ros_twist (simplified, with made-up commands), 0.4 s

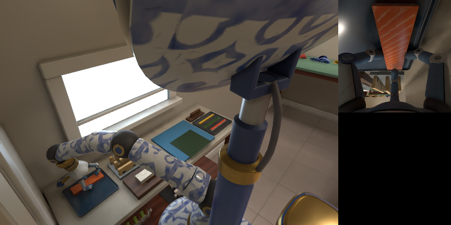R 584 259 15, 4 -35 -94, 91 -38 18, 51, tips 0 -34 136, 28 17 136, -29 17 137. Base. Camera -149 341 798, 67 -52 -54, -62 -78 -1

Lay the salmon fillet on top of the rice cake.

twist: {linear: {x: -0.001, y: 0.001, z: -0.009}, angular: {x: 0.00, y: 0.00, z: 0.00}}
gripper: {position: 0.049}
thumb: {thumb_x: 0.000, thumb_y: 0.000, thumb_z: 0.000}
index: {index_x: 0.000, index_y: 0.000, index_z: 0.000}
middle: {middle_x: 0.000, middle_y: 0.000, middle_z: 0.000}
cmd_vel: {linear: {x: 0.000, y: 0.000}, angular: {z: 0.000}}
